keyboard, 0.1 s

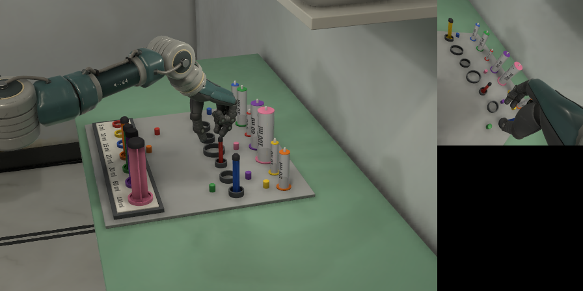R -28 667 1348, 0 100 0, 77 0 63, 28, tips 15 25 124, 24 68 125, 6 68 125, -10 40 67, -21 39 60. Camera 805, -1 46 89, 100 2 0

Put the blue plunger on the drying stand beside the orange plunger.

> d13 f2 s9 x1
